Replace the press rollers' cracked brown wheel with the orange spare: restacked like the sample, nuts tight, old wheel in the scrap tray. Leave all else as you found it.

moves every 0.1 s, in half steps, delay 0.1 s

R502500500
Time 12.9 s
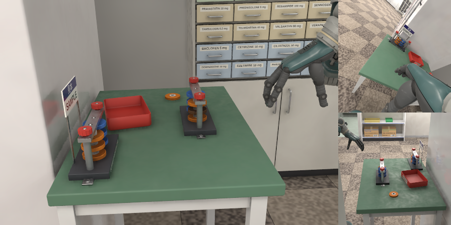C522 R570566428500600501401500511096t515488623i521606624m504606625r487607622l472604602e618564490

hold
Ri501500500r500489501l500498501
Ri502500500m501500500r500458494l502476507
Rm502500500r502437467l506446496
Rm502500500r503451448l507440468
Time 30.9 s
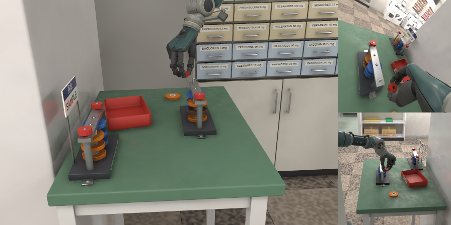C522 R507572514500600500432500426022t515526624i523562625m506563625r490543556l478542551e584497578

R473582536t501518495i499492498m500491497e486544479
R476580530t501519495m500491496e488548477
R488564519i499491497e490538481
R497544506
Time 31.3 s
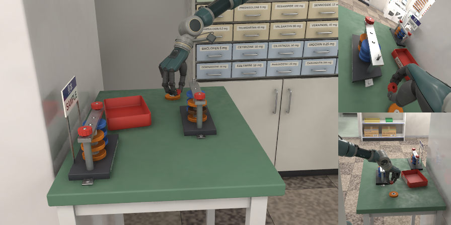C522 R501590522500600500432500426021t515527624i524562625m506564625r490543556l478542551e582506574

R500524500
R502510498
hold
hold
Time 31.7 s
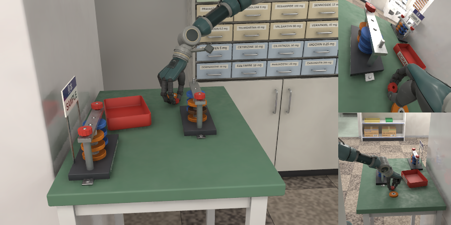C522 R501595523500600500432500426021t515526624i524561625m506563625r490543556l478542551e581508572

hold
R502500498t500510498i499496499m500495498
R502502498t500501500i500499500m500499500
Rt500499500i500501500m500501500
Rt500499500i500502500m500502500
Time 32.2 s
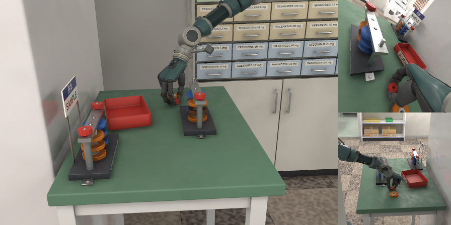C522 R500595523500600500432500426024t515525625i524562625m506564626r490543556l478542551e581508572

Rt500499500i500502500m500502500
R502494498t500498500i500503500m500503500
R504468496t500493500i500510500m500509500r500498504l500499503
R503438492t500495500
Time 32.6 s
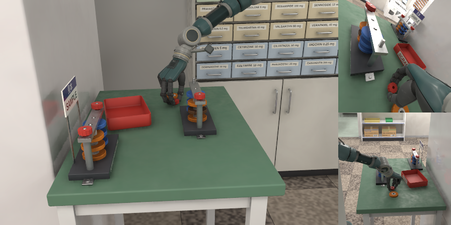C522 R501591523500600500432500426036t515520625i524570625m506571625r490542558l478541552e581507573

R506418481i499507500m500505500r500498507l501498506
R511412465r500500504l500499503
R516418447r500500503l500500503e495454508
R520430430t500501500r500500502l500500502
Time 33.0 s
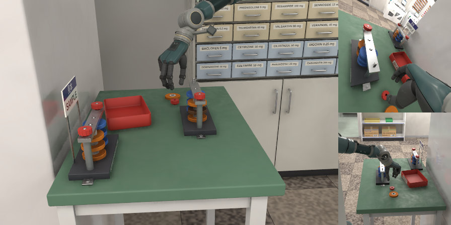C522 R503575516499600500432499426041t515519625i524574625m506574625r490541563l478540557e582497576

R523446418t500501500r500500502
R527458411r500500502
R526468407l501500501
R528476403r500499501e463496471
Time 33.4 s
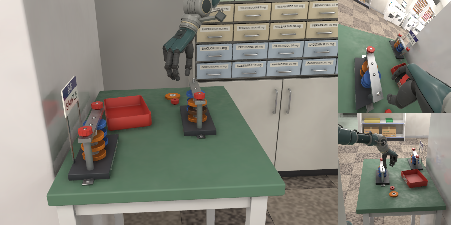C522 R508565495500600500433500426040t515519625i523574625m506574625r490541565l478540559e577493574

R528484401r500499501e459498465
R528490401l500499501
R528498403
R528504407
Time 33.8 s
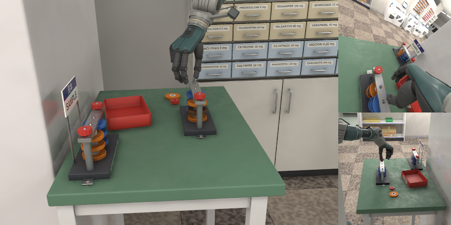C522 R514563476500600500433500426040t515519625i523574625m506574625r490540566l478539560e568495565

R524508424
R518510446
R510506471
R505504488
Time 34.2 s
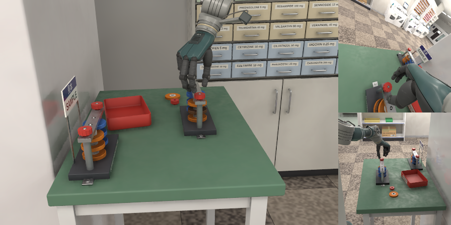C522 R517565464500600500433500426040t515519625i523574625m506574625r490540566l478539560e563499558

hold
hold
hold
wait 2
R504512498
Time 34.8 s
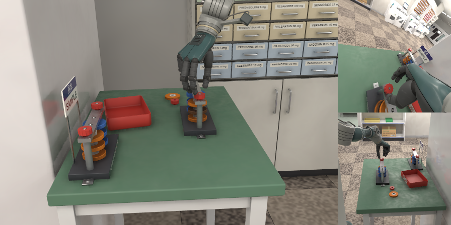C522 R517565464500600500433500426040t515519625i523574625m506574625r490540566l478539560e563499558

R506522498
R506522498
R502516496
R489508493e491498489
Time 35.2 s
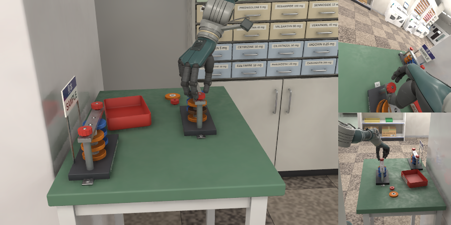C522 R518570464500600500433500426040t515519625i523574625m506574625r490540566l478539560e564502557

R477504488
R469500487
R465498489
R468498477t500506499
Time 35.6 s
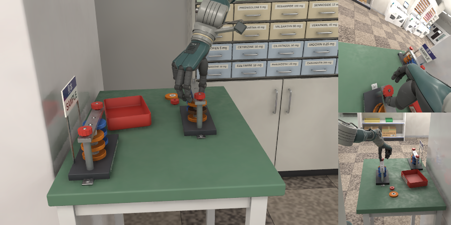C522 R512570463500600500433500426047t514512625i523574625m506574625r490540566l478539560e561501554

R479498464500500502500t501509499
R500498458t503510499
R521498460t505508500
R536498477t506505500
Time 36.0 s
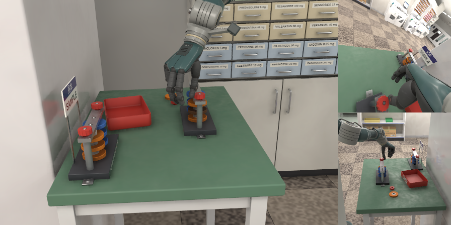C522 R511570454500600500433500426036t514523624i523574625m506574625r490540566l478539560e557502548

R544498496t505500500
R536498517t501497500e514496525
R523500530t499495501
R503500536t497493501
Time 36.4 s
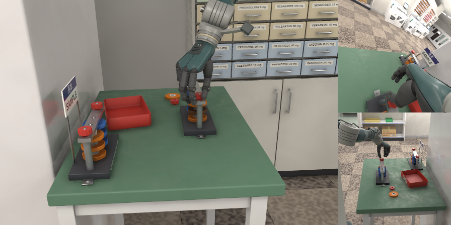C522 R517570458500600500433499426035t520524624i523574625m506574625r490540566l478539560e560502552

R487502533t495492501
R468502523t492493501
R458500505t491498500
R462498483t492503499
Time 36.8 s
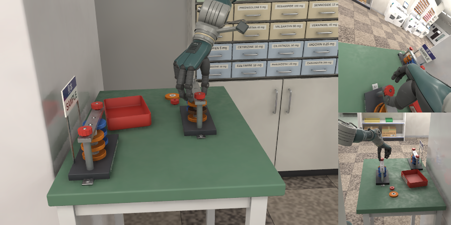C522 R512570463500600500432500426047t515512625i523574625m506574625r490540566l478539560e561501554

R475498464t495506499
R495498458t499506500
R515498461t503506500
R532498475t506504500
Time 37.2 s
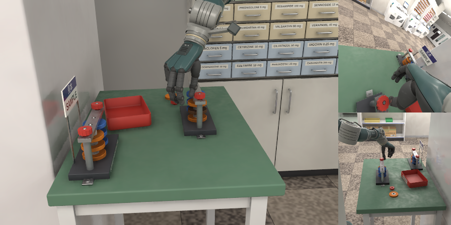C522 R510570455500600500433500426038t508522624i523574625m506574625r490540566l478539560e557502548

R541498491t508502500e505502508
R541500513t508498501
R530502528t506494501
R511504537t503489502
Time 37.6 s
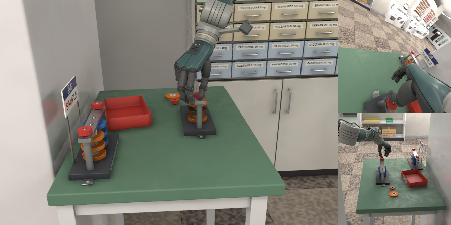C522 R517569457500600500433499426032t520527623i523574625m506574625r490540566l478539560e560502552

R491502539t498488502
R474502528t495489501
R461502511t491494500
R463500487t491500500
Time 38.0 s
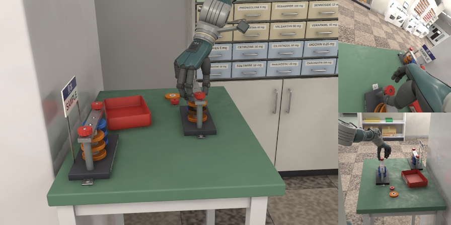C522 R513570463500600500432500426049t519511625i523574625m506574625r490540566l478539560e561501554

R471498468t493505500
R489498459t496509500
R509498459t501512500e486502475
R528498470t506511500
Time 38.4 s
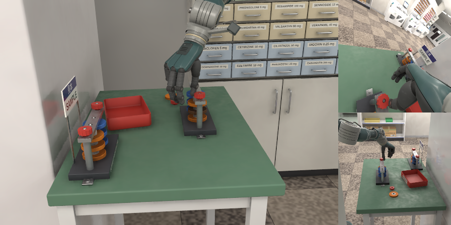C522 R509570457500600500433500426043t505516624i523574625m506574625r490540566l478539560e557501548

R541498485t510507500
R545500504t510501500
R536502525t508496501
R517502537t504492501
